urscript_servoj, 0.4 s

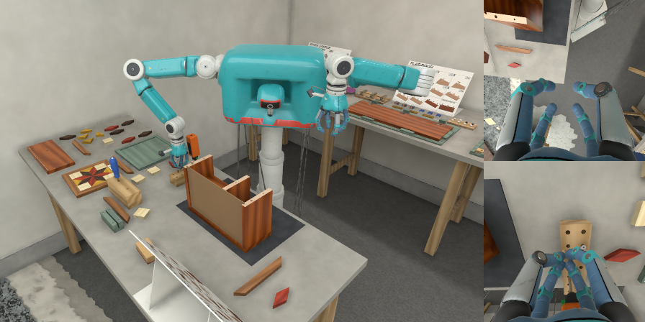R joints 22 91 -83 134 39 -49 -119, 155 -409 97, -2 0 -100, -99 -14 2, 0, tips 0 -7 121, 11 0 123, 0 6 122, -4 0 121. L joints 80 66 -52 118 -75 103 -92, 380 237 455, 1 0 -100, -96 -29 -1, 39, tips 0 26 123, 27 0 123, 0 -26 123, -27 0 123. Torso joints 638. Base. Camera 1439 164 967, -83 -18 -52, -20 98 -2
servoj([0.3762, 1.5821, -1.4522, 2.3426, 0.6752, -0.8607, -2.0692]) # right
rq_move(255) # right
set_thumb([0.000, -0.007, 0.121]) # right
set_index([0.011, 0.000, 0.123]) # right
set_middle([0.000, 0.006, 0.122]) # right
set_ring([-0.004, 0.000, 0.121]) # right
servoj([1.3989, 1.1475, -0.9118, 2.0538, -1.3167, 1.8039, -1.6007]) # left
rq_move(176) # left
set_thumb([0.000, 0.026, 0.123]) # left
set_index([0.027, 0.000, 0.123]) # left
set_middle([0.000, -0.026, 0.123]) # left
set_ring([-0.027, 0.000, 0.123]) # left
set_torso([0.638])
set_base([0.000, 0.000, 0.0000])

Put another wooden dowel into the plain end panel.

servoj([0.6558, 1.5932, -1.2884, 2.4366, 1.1653, -1.1400, -1.8932]) # right
set_thumb([0.001, 0.015, 0.104]) # right
set_index([-0.024, 0.000, 0.093]) # right
set_middle([0.002, -0.026, 0.094]) # right
set_ring([0.023, 0.000, 0.098]) # right
set_base([0.000, 0.000, -0.0001])
